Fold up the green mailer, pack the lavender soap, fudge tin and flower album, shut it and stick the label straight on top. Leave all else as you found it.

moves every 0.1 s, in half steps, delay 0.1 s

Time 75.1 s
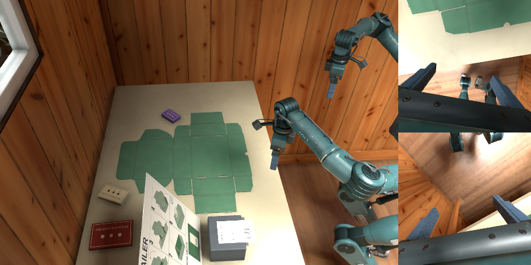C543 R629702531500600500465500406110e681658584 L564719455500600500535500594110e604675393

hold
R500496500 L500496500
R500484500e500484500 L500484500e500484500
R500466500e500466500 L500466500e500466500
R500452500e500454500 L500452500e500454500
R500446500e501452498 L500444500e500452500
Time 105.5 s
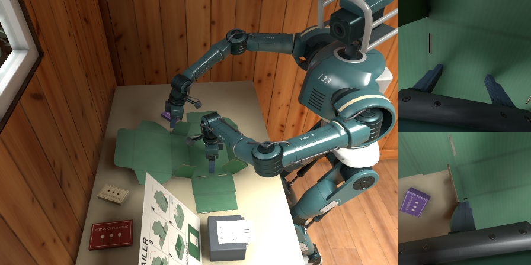C543 R470735517477597497511500401000e535663569 L507752479500600500496500600086e546679417

R572496508
R571514510
R567528510
R555540510
R541546508
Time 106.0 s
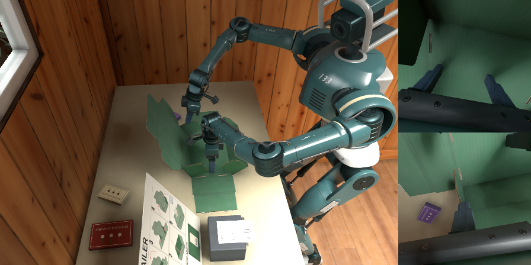C543 R487733518477597497511500401000e539658580 L507752479499600499496500600086e546679417

R526546506
R513532500
R511528501
hold
hold
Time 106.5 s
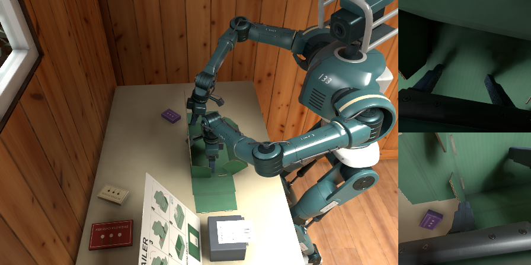C543 R490735519477597497511500401000e539659581 L507752479499600499496500600086e546679417

R505528498 L501516498
R503530495 L498502499
L500488500
L502468501
L503434499498502499500
L506412496498510499520
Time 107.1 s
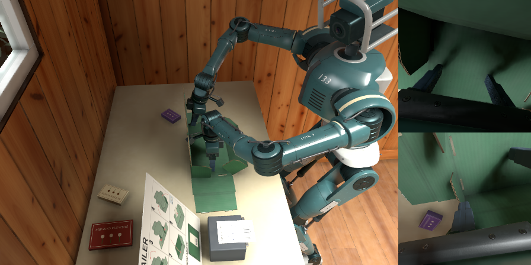C543 R490736518478598498511500401000e539659580 L508748479500600498496502600086e545676417

L521410486500540500500e507448470
L536426473501572498500e514450455
Re498506495 L543452464501594498500
L547476461499604497500
L544484462499608497500
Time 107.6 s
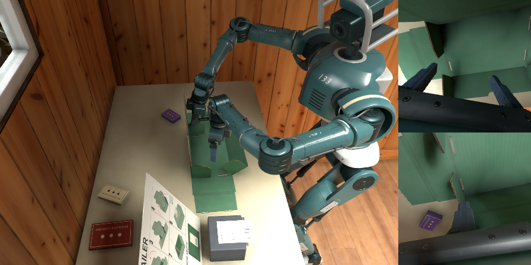C543 R490736518478598498511500401000e539659580 L515729474499600499540502592106e548666408

L544490462499608497500
L543494464501602498500
L538502465501592498500
L523528478499562497500e517508475
L506554488499534497500e506520492
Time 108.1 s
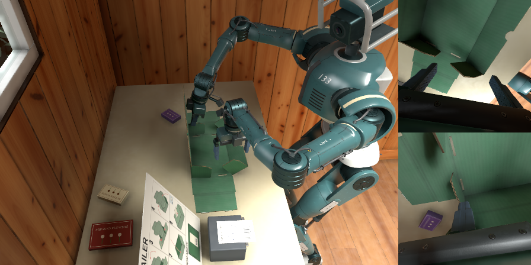C543 R490736518478598498511500401000e539658580 L527726464499600500597501523106e555665395

L497558496e499520502
L492542498e498518504
L474514498500500500500e494504508
L456494498500500500492
L446484495
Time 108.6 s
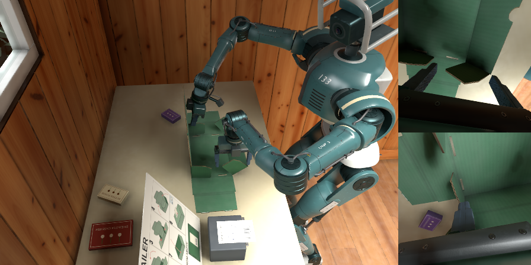C543 R490736518478598498511500401000e539659580 L526736462500600500600500508106e556669395

L446488495500500500485
L446500495
L448508496500500500487
L457514496
L463518497501500503494
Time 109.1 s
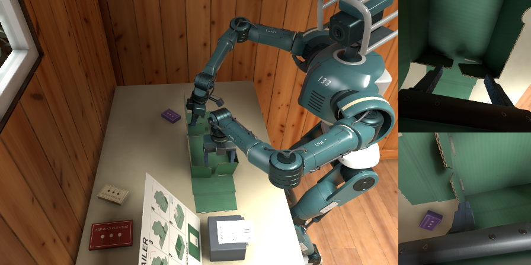C543 R490736518478598498511500401000e539659580 L512734461501600500600499507077e552669400

L476520499
L488522501
L496524503
L497528501
L497528501
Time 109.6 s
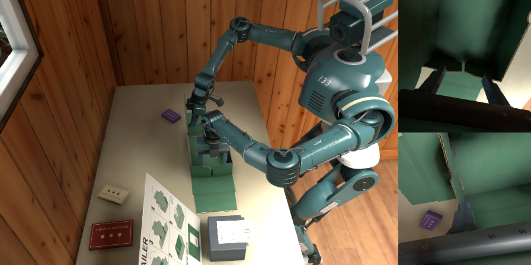C543 R490736518478598498511500401000e539659580 L508735461500600500600500507074e551670401

hold
hold
R502514501
R503498504
R510482525500500491500
R515470555500502487500 L497528501
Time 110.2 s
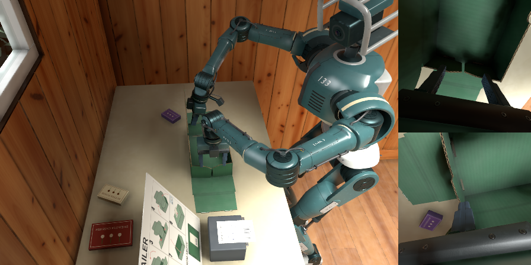C543 R491735519479598498511500401000e539659581 L508735461501600500600500507074e551670401

R522480585501504480500
R529504609502504474500
R527528619503502477500
R520544618502502483500
R513560610501502489500e535522554
